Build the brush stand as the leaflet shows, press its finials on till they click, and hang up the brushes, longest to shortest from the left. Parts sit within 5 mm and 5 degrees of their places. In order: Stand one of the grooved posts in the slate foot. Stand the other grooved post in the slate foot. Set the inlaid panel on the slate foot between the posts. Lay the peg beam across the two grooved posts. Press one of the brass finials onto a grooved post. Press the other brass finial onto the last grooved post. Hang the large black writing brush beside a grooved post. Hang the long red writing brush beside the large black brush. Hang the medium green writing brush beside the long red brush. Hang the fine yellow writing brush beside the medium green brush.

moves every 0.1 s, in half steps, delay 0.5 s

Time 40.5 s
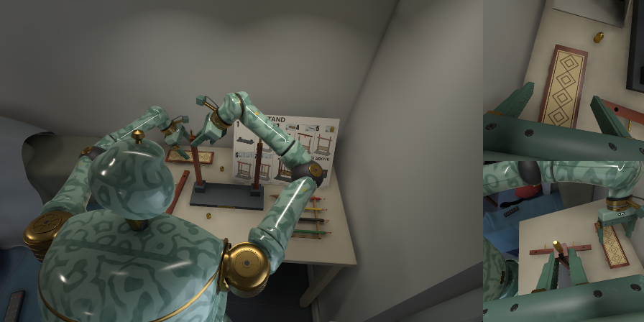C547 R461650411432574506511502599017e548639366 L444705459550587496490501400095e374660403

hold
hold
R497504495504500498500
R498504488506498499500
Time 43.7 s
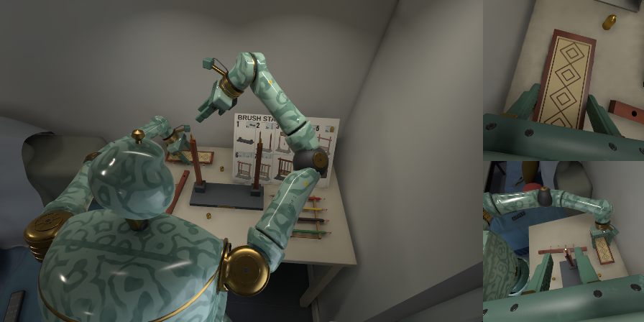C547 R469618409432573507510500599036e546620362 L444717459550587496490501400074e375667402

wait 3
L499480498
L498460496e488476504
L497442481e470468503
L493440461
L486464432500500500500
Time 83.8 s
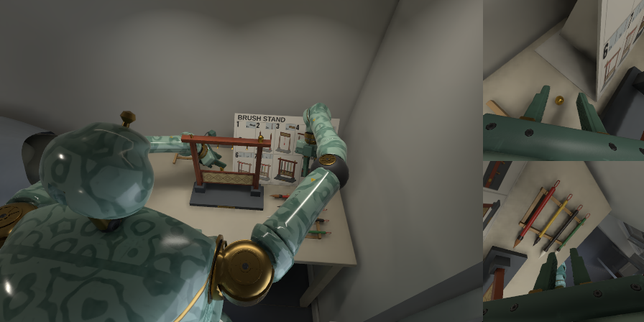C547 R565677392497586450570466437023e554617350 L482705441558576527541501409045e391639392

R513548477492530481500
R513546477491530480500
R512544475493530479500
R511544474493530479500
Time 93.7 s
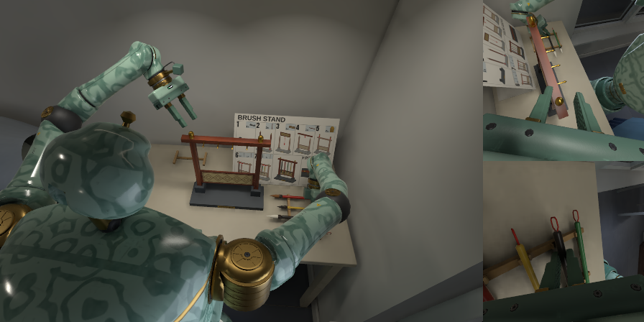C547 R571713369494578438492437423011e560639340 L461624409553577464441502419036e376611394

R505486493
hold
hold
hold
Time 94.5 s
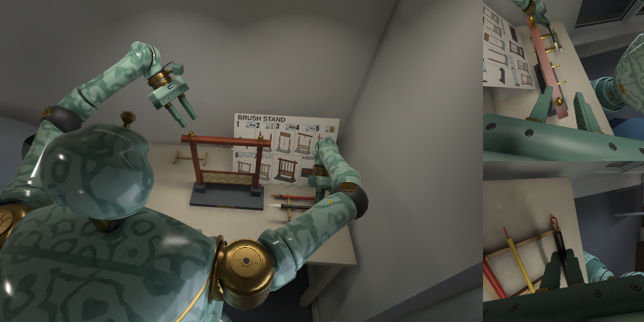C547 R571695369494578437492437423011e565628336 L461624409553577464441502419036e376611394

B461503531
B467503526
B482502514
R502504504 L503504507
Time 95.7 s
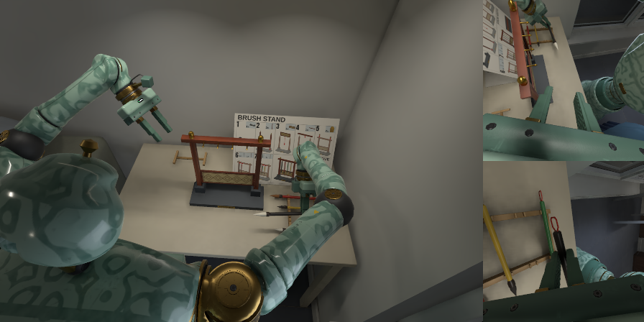C547 R558695364500578437499437422011e554628331 L444624394556577469450502414036e361611370

R468460502525490524500
R471460503527488523500
R474462505529488523500
R476462506528486521500
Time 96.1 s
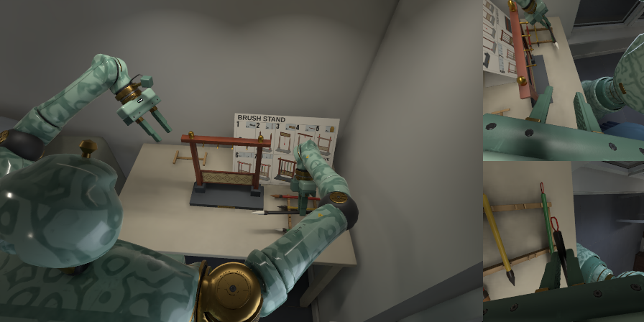C547 R554693365496582442505443418011e557627327 L444624394556577469450502414036e361611370

R477464507528486521500
R478468509529486518500
R478470509530484515500
R476472510530482515500
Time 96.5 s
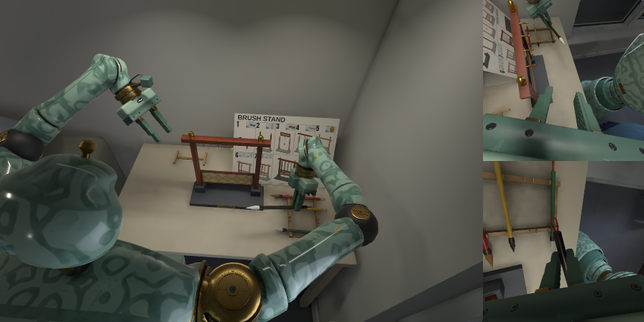C547 R548685366485590459521463410011e563625317 L443624394556577469450502414036e361611370

R477476512530484515500
R478480514530484514500
R478480514531482511500
R478484514532482510500
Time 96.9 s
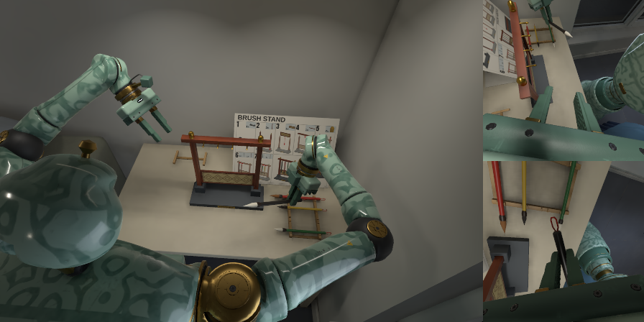C547 R543678368475594477535487407011e567624309 L443624394556577469450502414036e361611370

R476486515532482510500
R476488515532482508500
R476490516532482508500
R476492516533482506500
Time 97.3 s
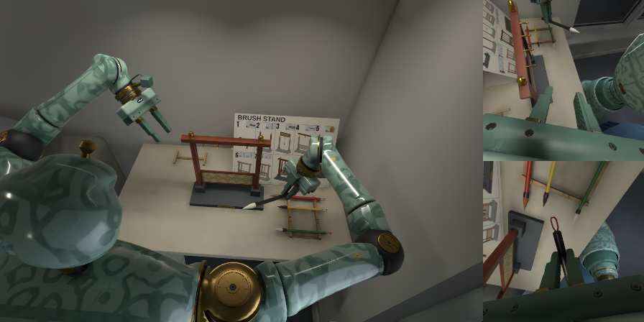C547 R538673371467594495547512412011e569624302 L444624394556577469450502414036e361611370

R475492517533482506500
R472494516534482503500
R474496515534482503500
R473498513533482501500
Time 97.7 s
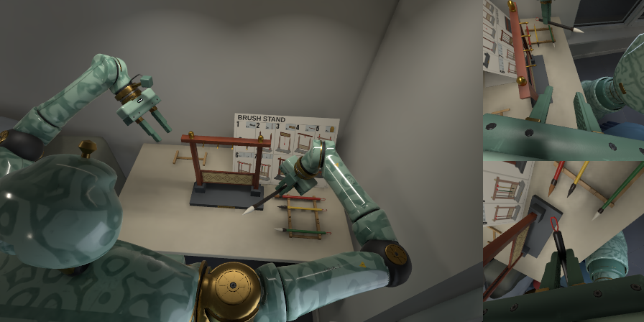C547 R533670374460591512557535425011e570624297 L444624394556577469450502414036e361611370

R471498514533482501500
R469498513533484501500
R469500513535484501500
R468500511534484499500
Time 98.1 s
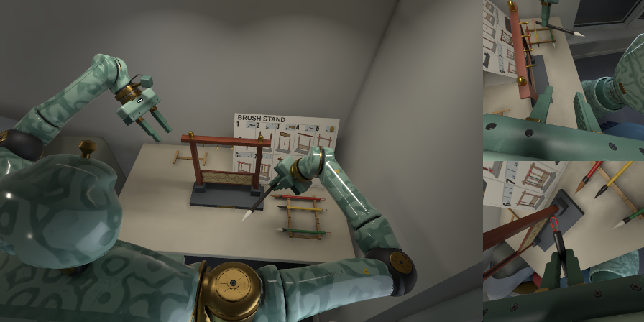C547 R527669378454585528565553445011e571624293 L443624394556577469450502414036e361611370

R465500510533484497500
R465500510533484497500
R463500509533484497500
R460500508535484496500
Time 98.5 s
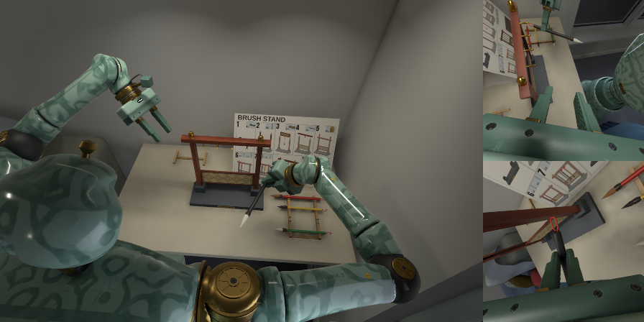C547 R521669381449576541570564469011e571625290 L443624394556577469450502414036e361611370

R460500508535486496500
R459500506535488496500
R457498505534488494500
R454496504534488492500
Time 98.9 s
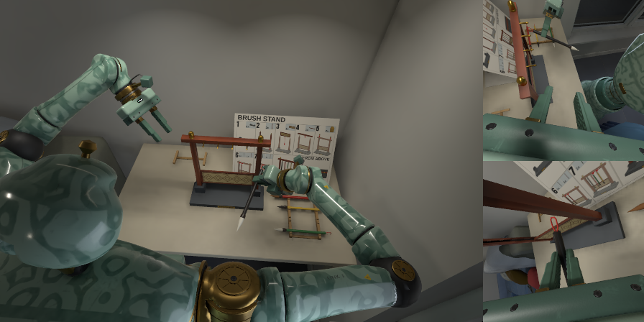C547 R514669384445565552574567494011e571626289 L443624394556577469450502414036e361611370

R451496503536488492500
R451494503536490493500
R447490503534490494500
R444486502534490492500
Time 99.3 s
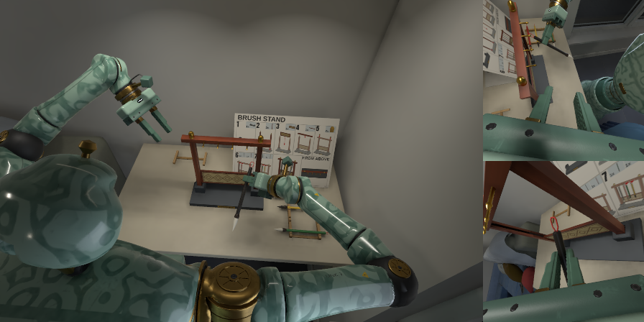C547 R505669386440552561575563520011e571628290 L443624394556577469450502414036e361611370

R442484502536492492500
R445478503537494491500
R446474505537496491500
R446470510537498491500e462590512
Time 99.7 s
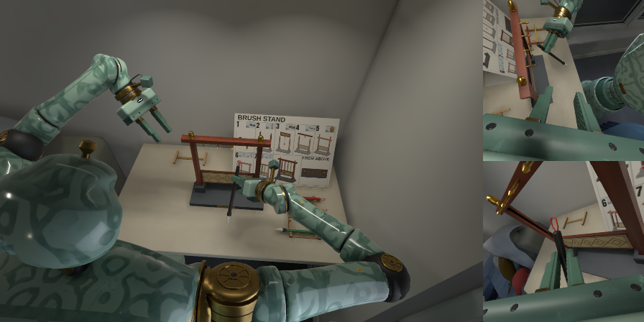C547 R495668387437538568576550542011e570631293 L443624394556577469450502414036e361611370

R447466513536500492500e454592515
R456468519534500492500e454578519
R464472524531500491500e457560522
R478480525523500493500e465540521
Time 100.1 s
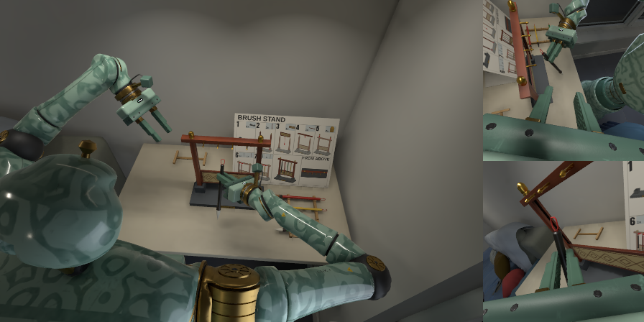C547 R482665388435524572575532558011e567644296 L443624394556577469450502414036e361611370

R490488522516500496500
R496494512
hold
R500498500502502499500
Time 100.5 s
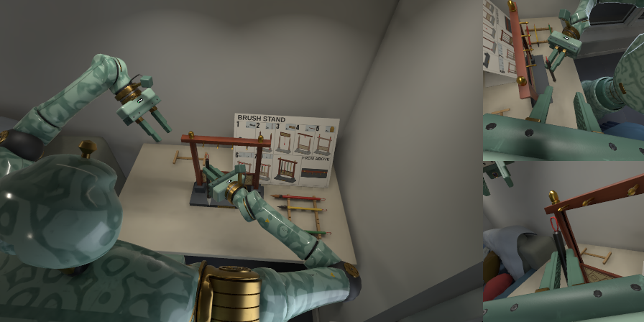C547 R471658391435509575576511565011e558661300 L443624394556577469450502414036e361611370

hold
R499500498500500500500
hold
R502502506
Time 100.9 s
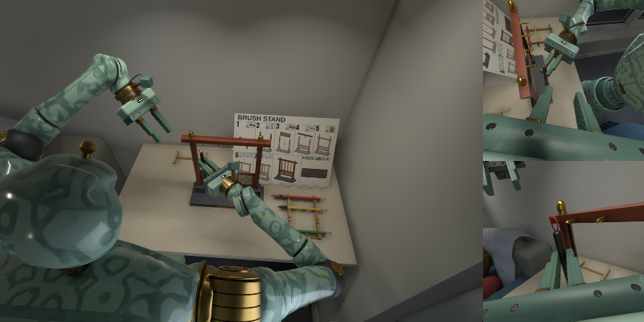C547 R468656396435502576576499565011e553667304 L443624394556577469450502414036e361611370

R504506514499500503500
R502504516
R502500516e492506508
R503498518
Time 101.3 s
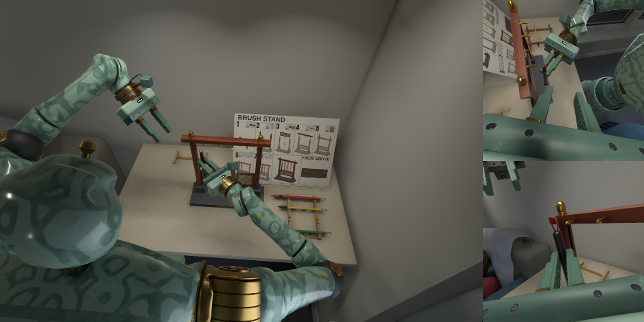C547 R468656396435502576576499565011e553668303 L443624394556577469450502414036e361611370

R503498518
R502500516
R501502513e492506506
R499504509
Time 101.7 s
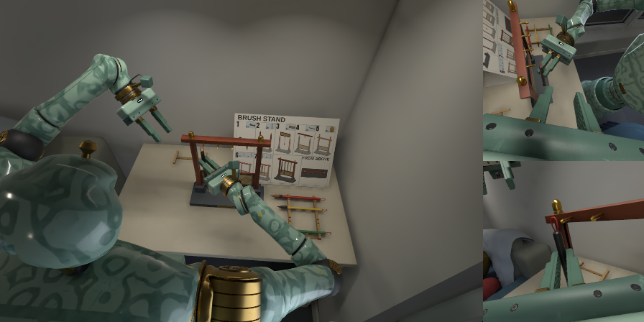C547 R468657398435501576576500565011e553668305 L443624394556577469450502414036e361611370

R500504504
R501502502
R500502500
Re494510496
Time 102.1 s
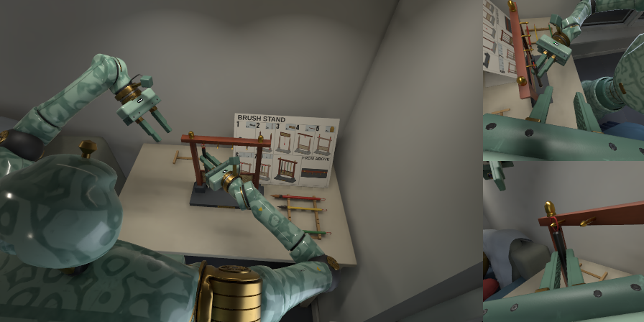C547 R469657403435501576576500565011e552667307 L443624394556577469450502414036e361611370

hold
hold
hold
R499498498500500500510
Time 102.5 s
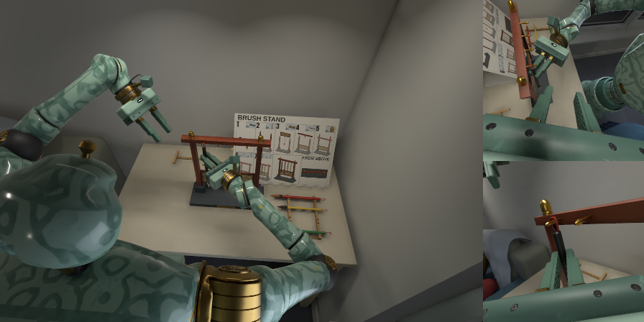C547 R469658404435501576576500565011e551668308 L443624394556577469450502414036e361611370

R499498498500500500508
hold
hold
R504500494
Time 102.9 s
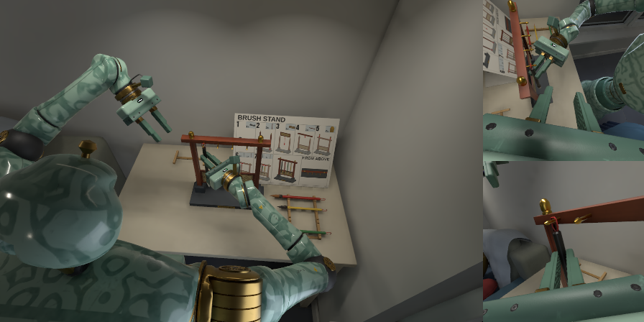C547 R469658404435501576576500565011e550670307 L443624394556577469450502414036e361611370

R523500473
R539498453
R528496464
hold
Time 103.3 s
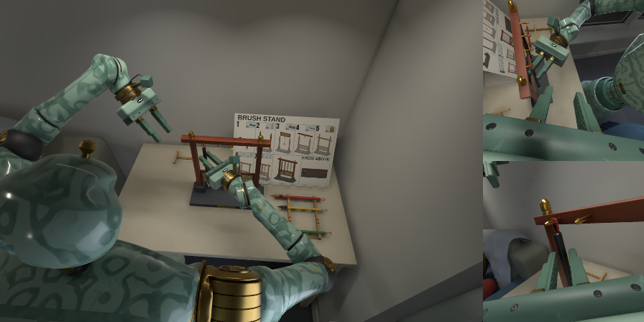C547 R469658404435501576576500565019e550670307 L443624394556577469450502414036e361611370

R500500500
hold
hold
R501504497498500501500
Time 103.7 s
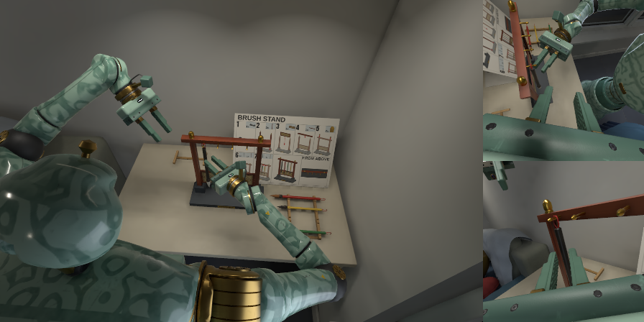C547 R474658398435502576576500565019e554667301 L444624394556577469450502414036e361611370

R505514496494500502500e499504492
R510526492486500504500e504500488
R516538487477498507500e511490485
R523550482470498511500e517482480
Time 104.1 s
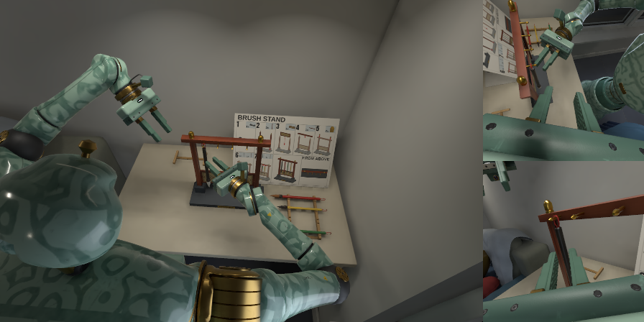C547 R474658397435501576576500565019e555666300 L443624394556577469450502414036e361611370

R528560479464500513500e520478476
R532568473459502515500e521474474
R537568469455502517500e523468473
R543568463452504520500e524464470
